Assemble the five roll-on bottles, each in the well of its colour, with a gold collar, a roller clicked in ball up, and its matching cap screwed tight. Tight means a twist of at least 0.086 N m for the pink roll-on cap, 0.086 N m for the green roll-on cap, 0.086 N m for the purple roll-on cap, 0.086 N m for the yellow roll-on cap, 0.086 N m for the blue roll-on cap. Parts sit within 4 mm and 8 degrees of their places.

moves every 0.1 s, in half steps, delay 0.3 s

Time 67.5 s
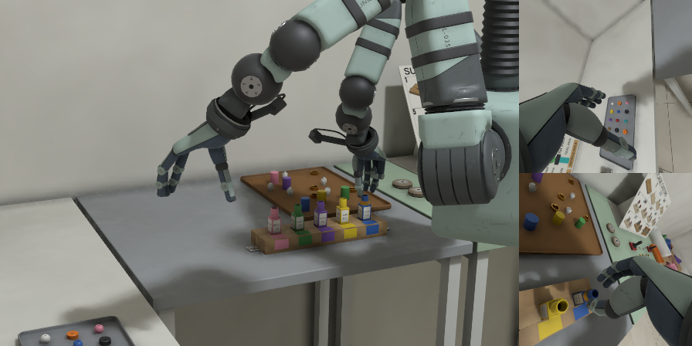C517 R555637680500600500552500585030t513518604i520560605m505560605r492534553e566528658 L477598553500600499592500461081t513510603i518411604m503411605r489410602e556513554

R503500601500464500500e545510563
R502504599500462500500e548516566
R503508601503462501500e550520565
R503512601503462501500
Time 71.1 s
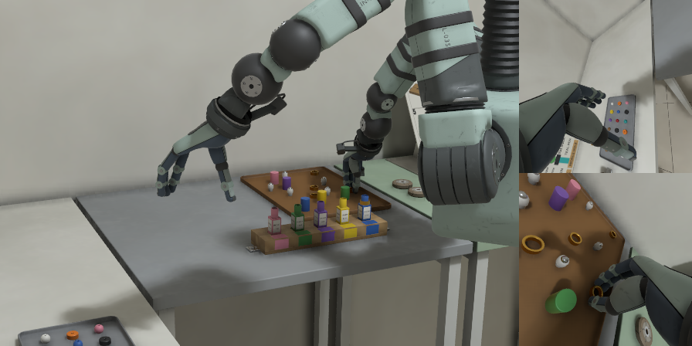C517 R555658746500600499473501596016t512523605i520551606m506552605r492534555e593550698 L477598553500600499592500461081t513510603i518411604m503411605r489410602e556513554

R501480497r500500498
hold
Rr500500498
hold
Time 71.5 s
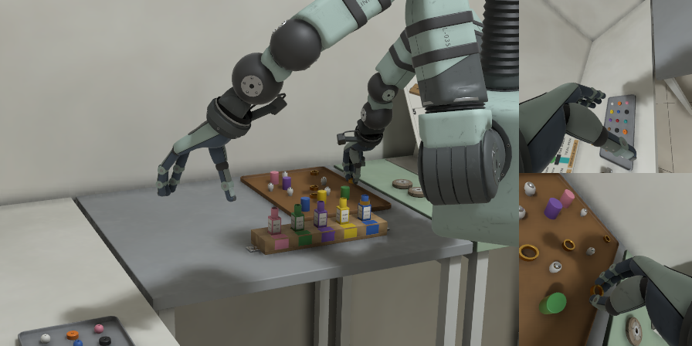C517 R555652746500600499473501596014t512525604i520551605m505551605r492534552e594546696 L477598553500600499592500461081t513510603i518411604m503411605r489410602e556513554

R501496497
R501494497r500501498
R500484494
R499472485500502500500
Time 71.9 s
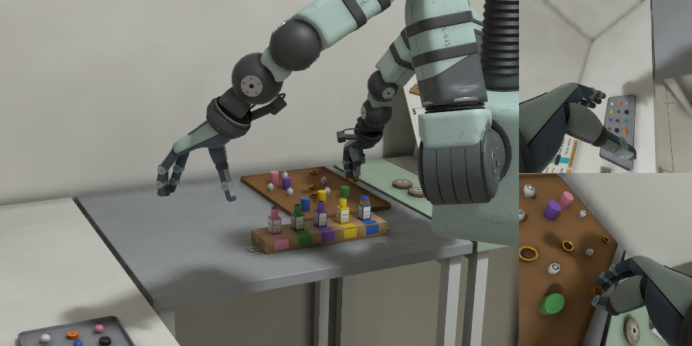C517 R555651746500600499473501596014t512524605i520551605m505551605r492534550e595546696 L477598553500600499592500461081t513510603i518411604m503411605r489410602e556513554

R495458461500506500500e506470479
R491450436500510500500r500501499
R487452413500512500500
R485460401500514500500
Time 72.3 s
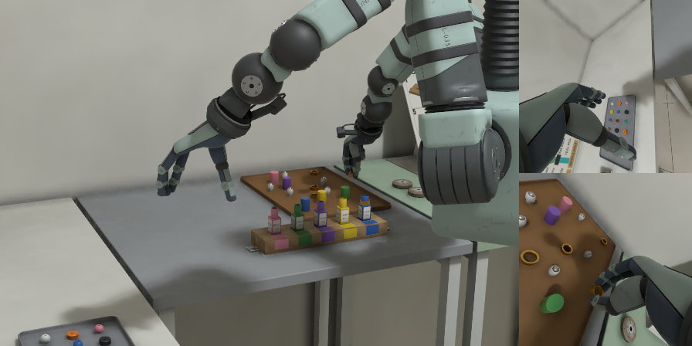C517 R555647744500600499474501597014t512524605i520551605m505551605r492535548e595543695 L477598553500600499592500461081t513510603i518411604m503411605r489410602e556513554

R484470396500516500500
R484476396500516500500
R483480394500516500500
R484484391500516500500
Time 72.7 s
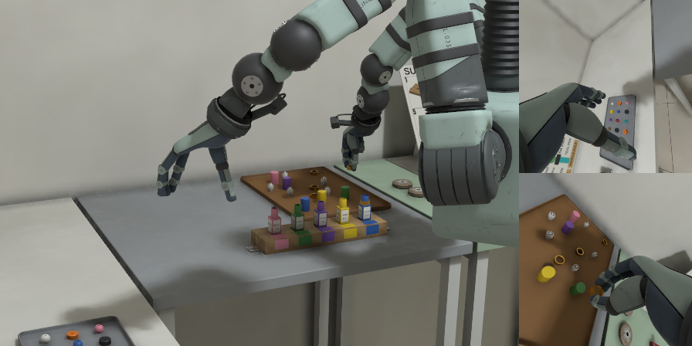C517 R552638726500600499483501599014t512524605i520551605m505551605r492536547e593534686 L477598553500600499592500461081t513510603i518411604m503411605r489410602e556513554

R484488391499516498500
R484492391500518500500
R483496394498518501500
R484500398498516501500
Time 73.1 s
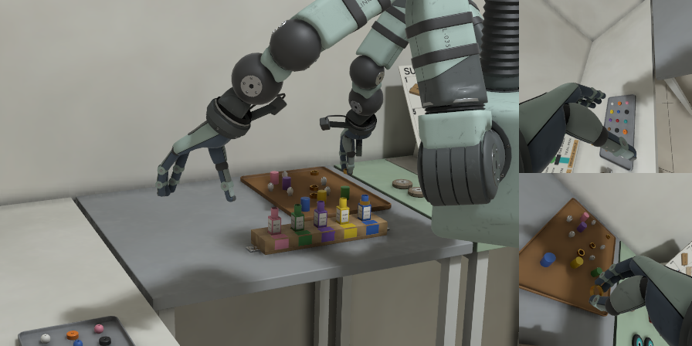C517 R548635704500600500494500600014t512524605i520551605m505551605r492536547e582527673 L477598553500600499592500461081t513510603i518411604m503411605r489410602e556513554

R489506411498514501500
R491510429500510500500
R495512453500506500500
R496512476498504501500
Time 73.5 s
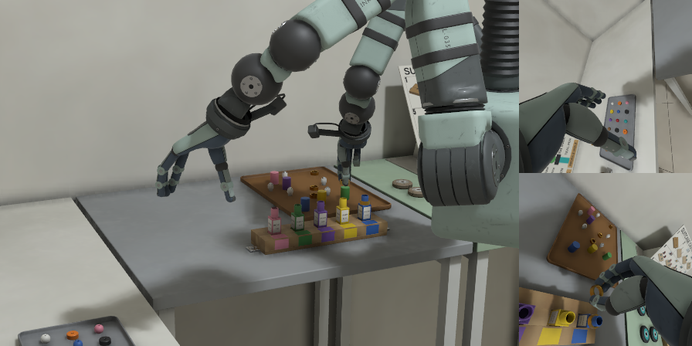C517 R544634682500600500506500600014t512524605i520551605m505551605r492536547e570525657 L477598553500600499592500461081t513510603i518411604m503411605r489410602e556513554

R499508492
hold
hold
hold
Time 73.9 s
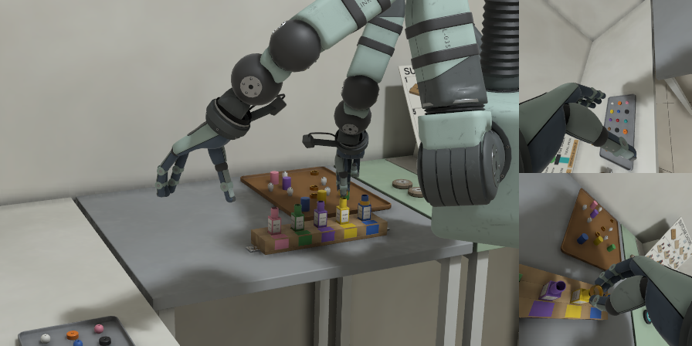C517 R543637674500600499511501599014t512524605i520551605m505551605r492536547e565527650 L477598553500600499592500461081t513510603i518411604m503411605r489410602e556513554

hold
hold
hold
R503500501
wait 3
R503504501
R505508502
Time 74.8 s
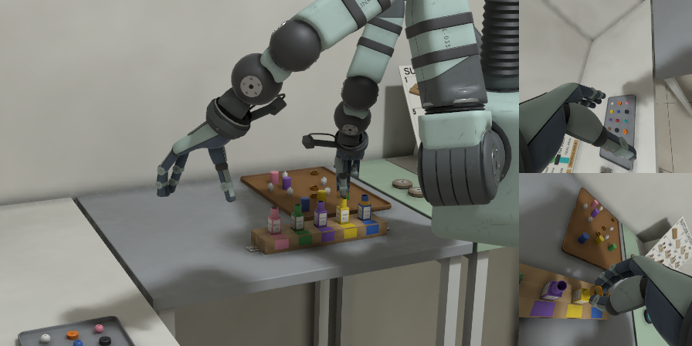C517 R543637674500600499511501599014t512524605i520551605m505551605r492536547e564527650 L477598553500600499592500461081t513510603i518411604m503411605r489410602e556513554

R504510501
R502512499
R502514499
R502514499e484516510
R502514499
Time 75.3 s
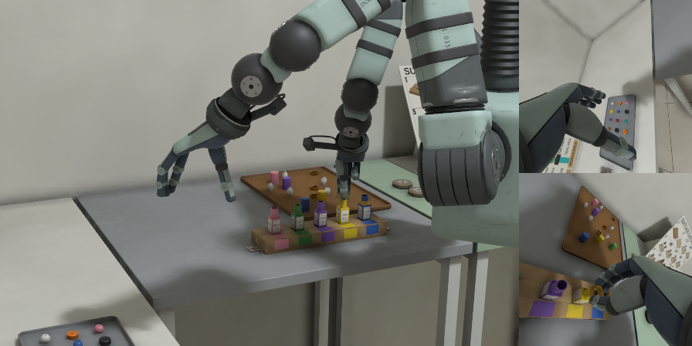C517 R543638674500600499511501599014t512524605i520551605m505551605r492536547e563528650 L477598553500600499592500461081t513510603i518411604m503411605r489410602e556513554

R502512499
R503510501
R502506499
R502504499
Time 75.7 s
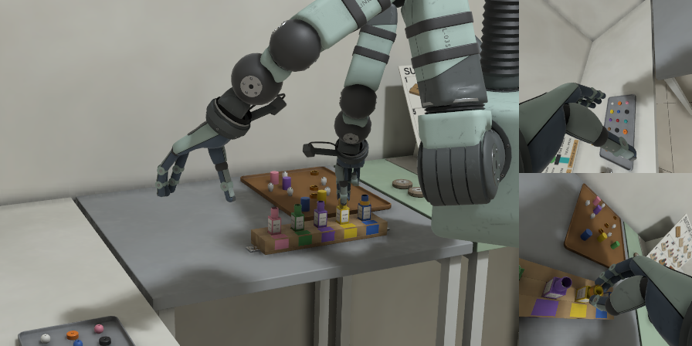C517 R543642674500600499511501599014t512524605i520551605m505551605r492536547e560531652 L477598553500600499592500461081t513510603i518411604m503411605r489410602e556513554

hold
hold
R502500499500502500500t501509498i499494498m500496498
R502500499500504500500t500503499i500498499m500499499
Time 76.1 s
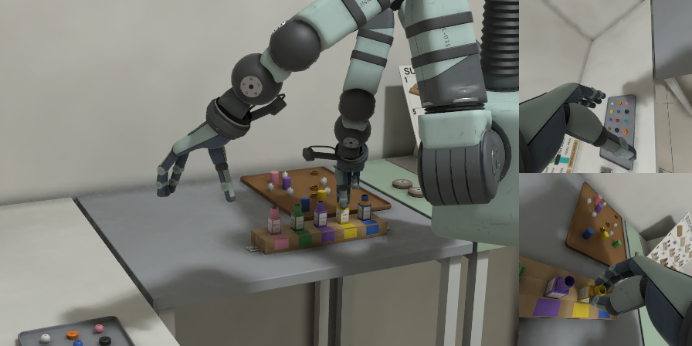C517 R543643674500600499511501599014t512524605i520551605m505551605r492536547e559532652 L477598553500600499592500461081t513510603i518411604m503411605r489410602e556513554

Rt500499500i500501500m500501500
hold
Ri500501500m500501500
Rt500499500i500501500m500501500
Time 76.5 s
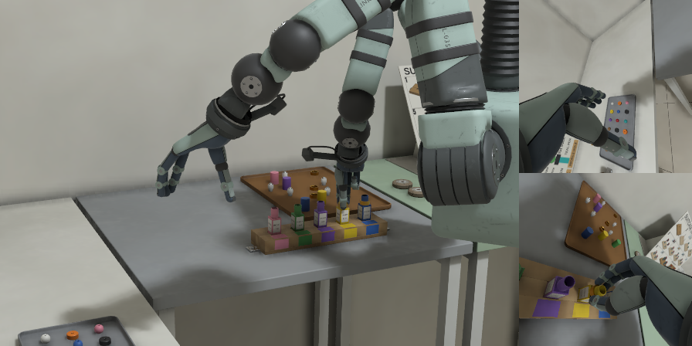C517 R543643674500600499513501599015t512523605i520551605m505551605r492536547e559532652 L477598553500600499592500461081t513510603i518411604m503411605r489410602e556513554

Rt500497500i500503500m500503500
R503496501t500493500i499509500m500509500r500499502
R503484501m500508500r500499504
R503472501t501497500i500505500r500498505
R502466506t501500500r500499505
R499466517500498500500r500499504
R495472548500496500500t500501500r500500503
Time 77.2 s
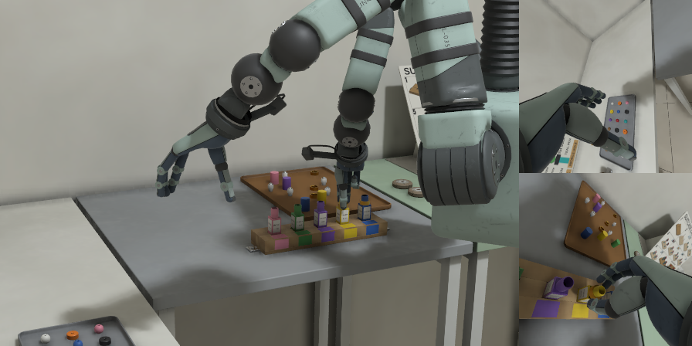C517 R543642674500600499513501599029t512517605i520559606m505559605r492535549e560531652 L477598553500600499592500461081t513510603i518411604m503411605r489410602e556513554

R490480577500494500500t500501500
R487488599500492500500
R484496609500490500500
R486500613502490499500
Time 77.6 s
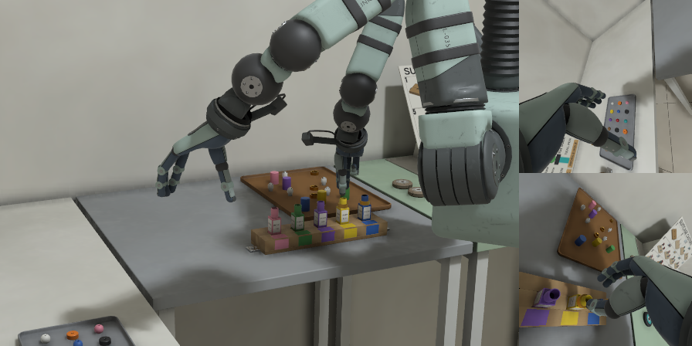C517 R542635679500600499511501599031t513517605i520560606m505561605r492533554e566527654 L477598553500600499592500461081t513510603i518411604m503411605r489410602e556513554

R487504610502490499500
R487508610501490502500
R484512609501490502500
R486516608502490499500
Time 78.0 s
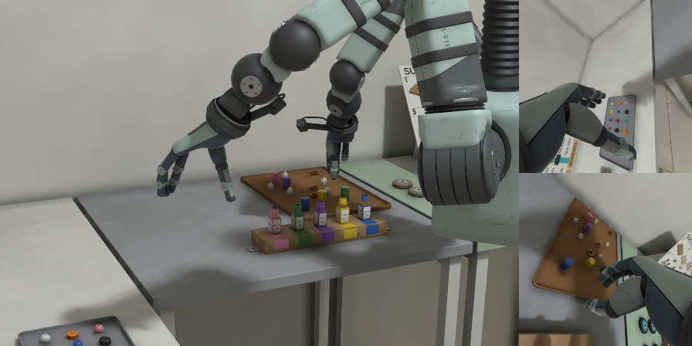C517 R539634701500600499505501600030t513518605i520560606m505561605r492534555e572528666 L477598553500600499592500461081t513510603i518411604m503411605r489410602e556513554

R486520608502490499500
R485526606501492502500
R485532600501492502500
R489538580501492502500
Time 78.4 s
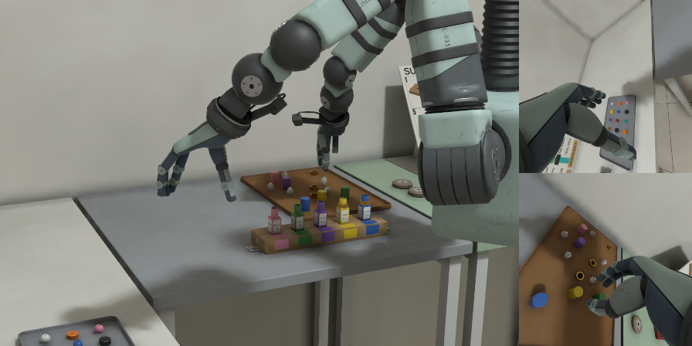C517 R536637724501600499498501600030t513518605i520560606m505561605r492534555e574535677 L477598553500600499592500461081t513510603i518411604m503411605r489410602e556513554

R492540558
R496534531
R498524511502498499500
R500510500
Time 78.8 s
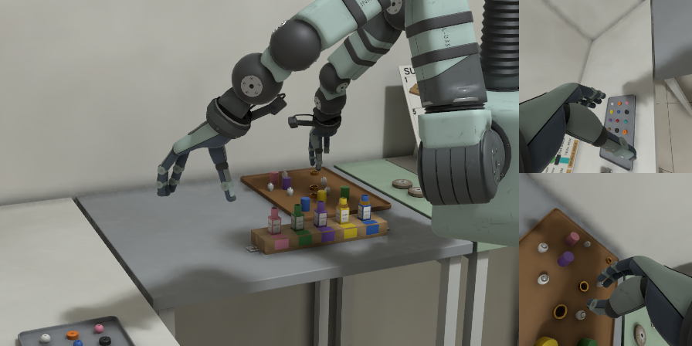C517 R533644745500600499491501600030t513518605i520560606m505561605r492534555e573546687 L477598553500600499592500461081t513510603i518411604m503411605r489410602e556513554

hold
R501498496501500502500
hold
hold
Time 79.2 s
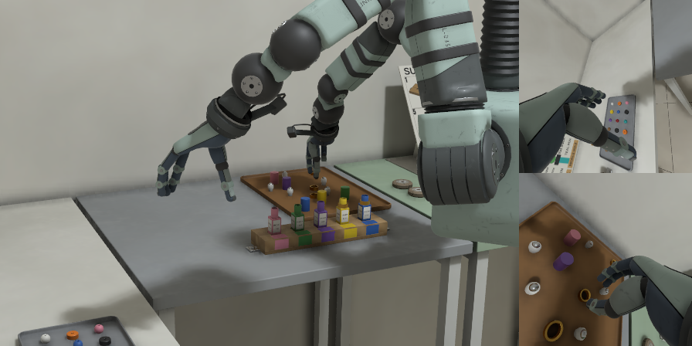C517 R533650750501600499490501599030t513518605i520560606m505561605r492534555e571552689 L477598553500600499592500461081t513510603i518411604m503411605r489410602e556513554

hold
hold
R501496497
R501496496
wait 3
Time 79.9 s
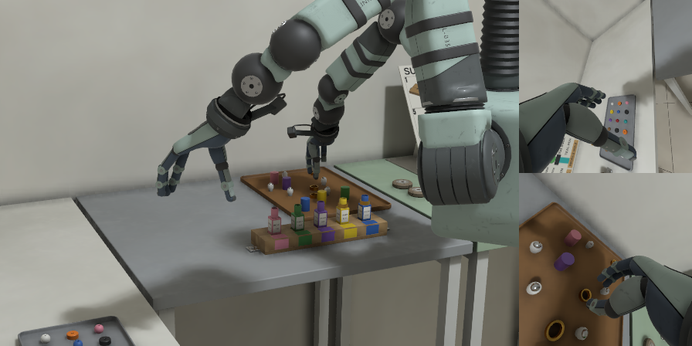C517 R533650750500600499490501599030t513518605i520560606m505561605r492534555e571552689 L477598553500600499592500461081t513510603i518411604m503411605r489410602e556513554

R501508497
R503520497500498500500
R501532497
R501536497500498500500
R502530499
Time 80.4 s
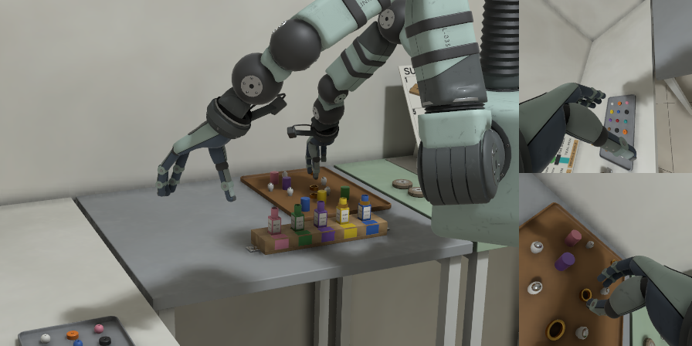C517 R532651750500600500490500599030t513518605i520560606m505561605r492534555e571553689 L477598553500600499592500461081t513510603i518411604m503411605r489410602e556513554

R502516499t500502500i500497500m500498500
R501506497500502500500t500506500i500494500m500495500
hold
R503502497500502500500t500506500i500494500m500495500
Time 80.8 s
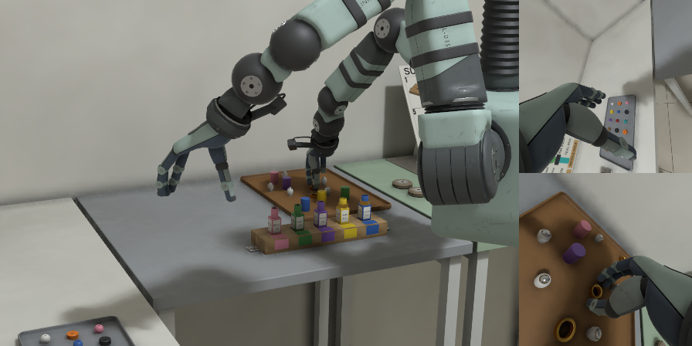C517 R533658750500600499489501599030t513518605i520560606m505561605r492534555e569557690 L477598553500600499592500461081t513510603i518411604m503411605r489410602e556513554

Rt500506500i500494500m500495500
Rt500506500i500494500m500495500
Rt500507500i500494500m500495500
R503500501t500503499i499493500m500495500
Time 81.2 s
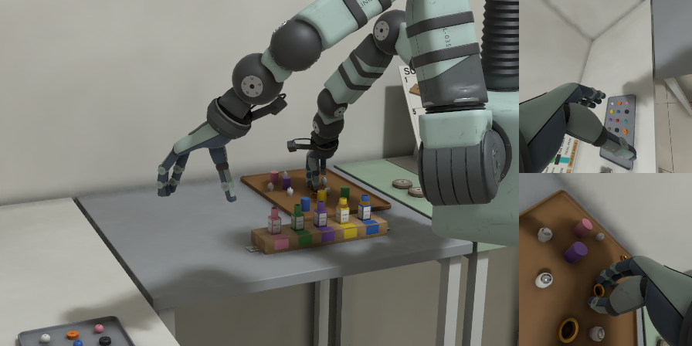C517 R532658749500600499490501599022t513521605i520555606m505556605r492534555e569558691 L477598553500600499592500461081t513510603i518411604m503411605r489410602e556513554

R503498501t501507498i499498499m500499499
R502492499t501512497i499497498m500497498r500500499
R504482499t502517495i499496497m500496497r500500497
R503470497t501513497
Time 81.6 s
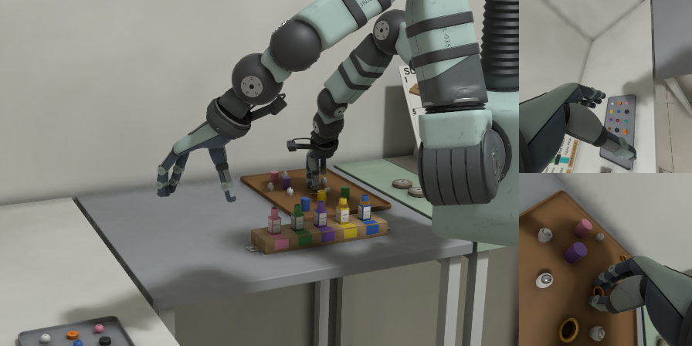C517 R532658749500600499490501599015t512523606i521549606m505552606r492534555e569558690 L477598553500600499592500461081t513510603i518411604m503411605r489410602e556513554

R503464497
R501468497t501511497r500500498
R499478498r500500498
hold
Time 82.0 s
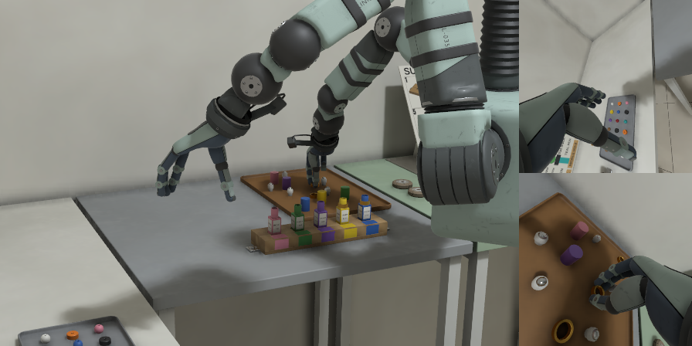C517 R533655750500600499490501599014t513525605i521550605m506553605r492534553e570555690 L477598553500600499592500461081t513510603i518411604m503411605r489410602e556513554

Rr500500498
R501496497
R501496497
R501494497r500501498
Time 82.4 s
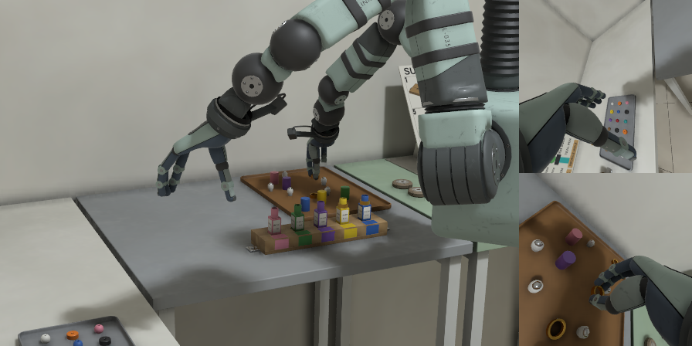C517 R533651750500600499490501599014t513525605i521550605m506552605r492534550e571553689 L477598553500600499592500461081t513510603i518411604m503411605r489410602e556513554

R501486496
R502474487
R502460461500498500500
R500450437500496500500r500501499
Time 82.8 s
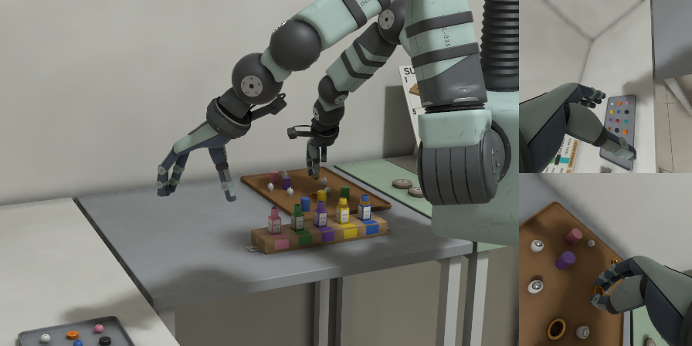C517 R533651750500600499490501599014t513525605i521550605m506552605r492534549e571552689 L477598553500600499592500461081t513510603i518411604m503411605r489410602e556513554

R499452416500494500500
R501460403500492500500
R501470398500492500500e511454463
R499474397500492500500t501512496m499494498r500501500e506460462
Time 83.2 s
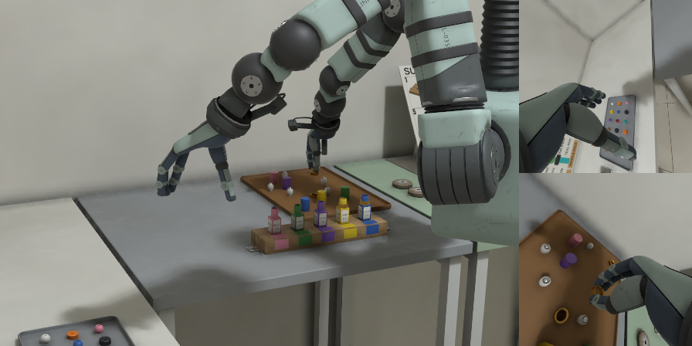C517 R532643743500600499488501599014t513525605i521550605m506552605r492535548e573545686 L477598554500600499592500461081t513510603i518411604m503411605r489410602e556513554

R498480395499492498500t501513496i498494498
R500484394499490498500
R500488394500492500500
R500488394500492500500
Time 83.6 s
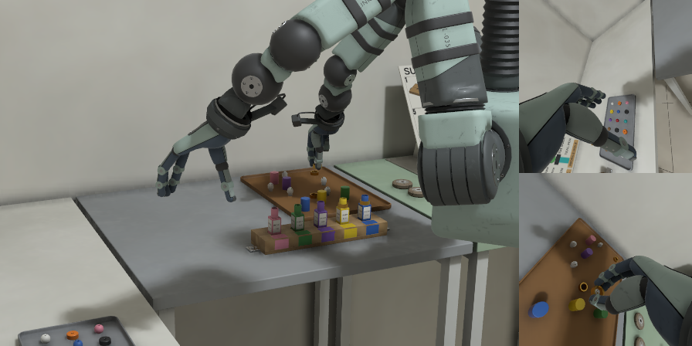C517 R532637722500600500483500599014t513525605i521550605m506552605r492536547e575534677 L477598553500600499592500461081t513510603i518411604m503411605r489410602e556513554

R499492392498492501500
R499496392498492501500
R498500395500492500500
R500502401499492498500
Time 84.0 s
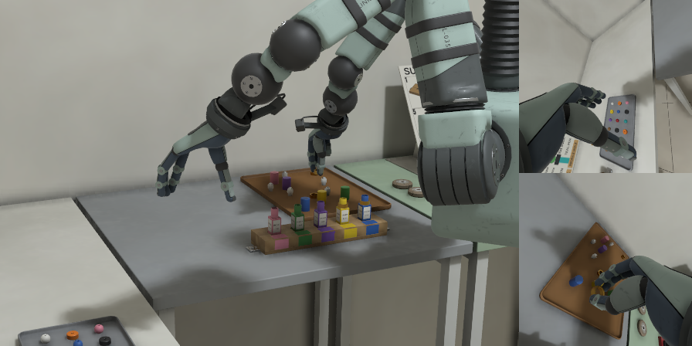C517 R531634700500600500477500597013t513525605i520550605m505552605r492537547e573528667 L477598553500600499592500461081t513510603i518411604m503411605r489410602e556513554

R501508415499492498500
R501512434500494500500
R500514458498496501500
R501512478t500512497i499493498
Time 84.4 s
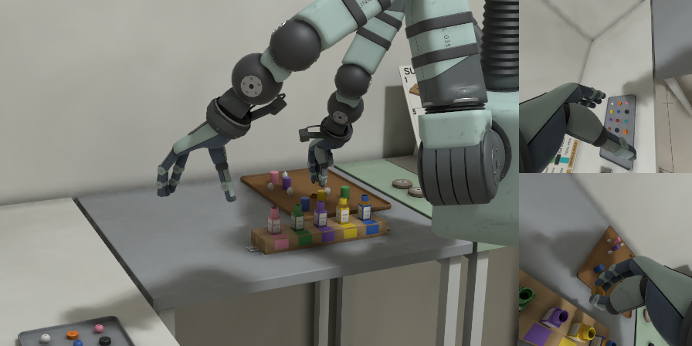C517 R531634678500600500471500596013t513525605i520550605m505552605r492537547e568525653 L477598553500600499592500461081t513510603i518411604m503411605r489410602e556513554

R501508491
hold
hold
hold
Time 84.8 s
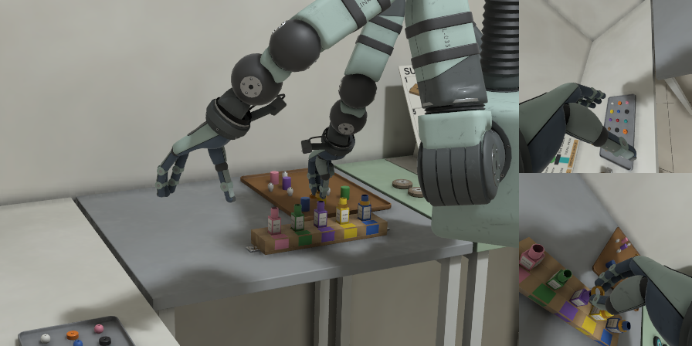C517 R530636668500600499468501595014t512525605i520550605m505552605r492537547e564526647 L477598553500600499592500461081t513510603i518411604m503411605r489410602e556513554

hold
hold
R503500503
hold
hold
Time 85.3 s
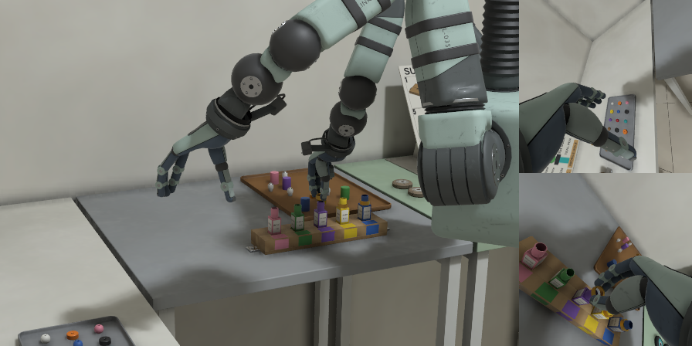C517 R530637668500600499468501595013t511525605i520549605m505552605r492537547e564526646 L477598553500600499592500461081t513510603i518411604m503411605r489410602e556513554

hold
R503504501
R503508501
R501512502
R500512500
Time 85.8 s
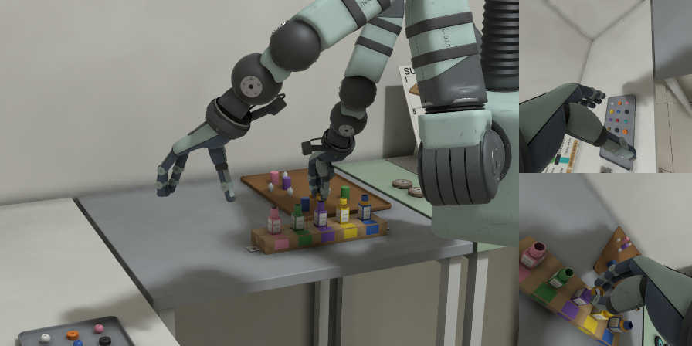C517 R530637668500600499468501595013t511525605i520549605m505552605r492537547e564526647 L477598553500600499592500461081t513510603i518411604m503411605r489410602e556513554

R502514499
R502514499
R503514501
R503512501
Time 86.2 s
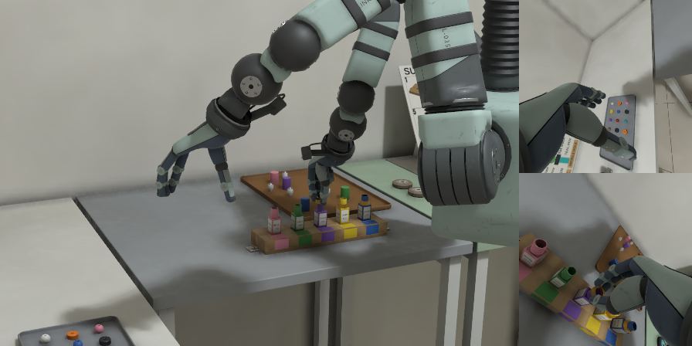C517 R530640669500600499468501595013t511525605i520549605m505552605r492537547e562528647 L477598553500600499592500461081t513510603i518411604m503411605r489410602e556513554

R502510499
R502506499
hold
hold
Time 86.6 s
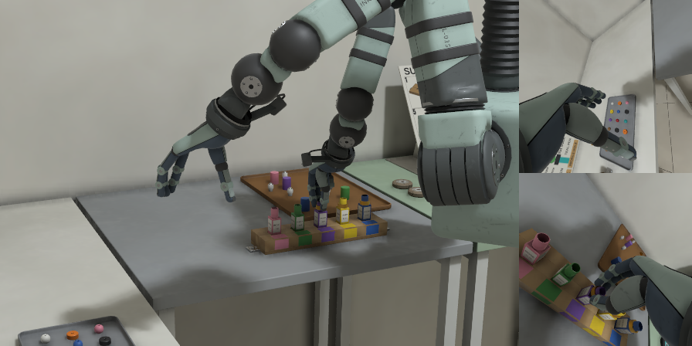C517 R531643669500600499468501595013t511525605i520549605m505552605r492537547e559530647 L477598553500600499592500461081t513510603i518411604m503411605r489410602e556513554

R502500499500502500500t501510498i499495499m500495498
Rt500503499i500498499m500498499
R502500499500502500500t500499500i500501500m500501500
hold
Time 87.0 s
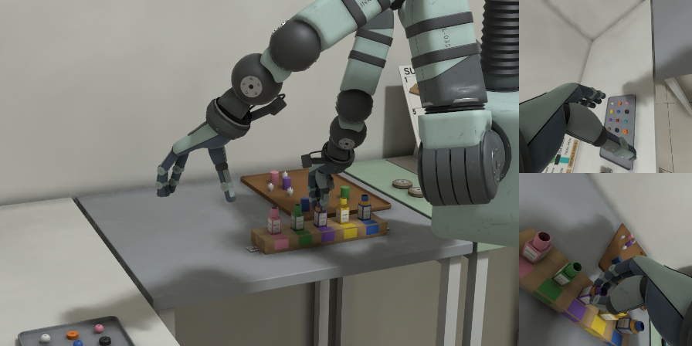C517 R531643669500600499468501595013t511525605i520549605m505552605r492537547e559531647 L477598553500600499592500461081t513510603i518411604m503411605r489410602e556513554

Ri500501500m500501500
Rt500499500i500501500m500501500
Rt500497500i500503500m500503500
R502498499t501494500i500510500m500508500r500499502
R502486499r500498505
R503472501m500504500r500498505
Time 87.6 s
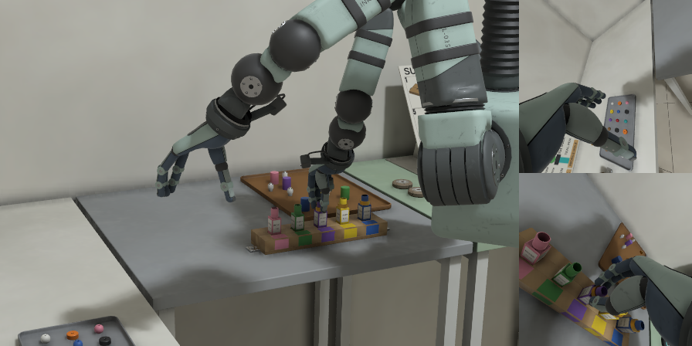C517 R530643669500600499469501595017t511523605i521551606m505554605r492537547e558531647 L477598553500600499592500461081t513510603i518411604m503411605r489410602e556513554

R503464508500498500500t501499500i499503500r500498506
R503464520500494500500r500499504
R503472552500486500500
R502480582500478500500
